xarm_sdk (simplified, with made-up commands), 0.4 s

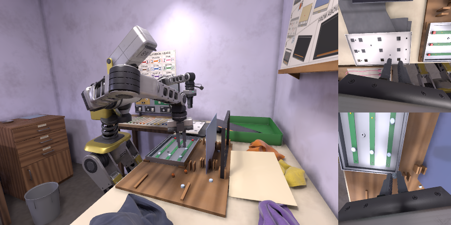R 397 -116 107, 6 1 -100, 96 26 6, 14. L 359 360 203, 0 0 -100, -36 -93 0, 18. Base. Camera 550 -805 401, -28 94 -20, 96 28 -4
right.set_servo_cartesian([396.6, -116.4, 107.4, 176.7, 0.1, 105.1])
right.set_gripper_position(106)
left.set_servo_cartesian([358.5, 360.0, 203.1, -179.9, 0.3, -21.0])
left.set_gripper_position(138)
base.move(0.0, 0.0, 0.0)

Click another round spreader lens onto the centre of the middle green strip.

right.set_servo_cartesian([362.8, -20.3, 89.5, 178.5, 0.4, 118.9])
right.set_gripper_position(0)
left.set_servo_cartesian([358.6, 360.1, 203.0, -180.0, 0.3, -21.0])
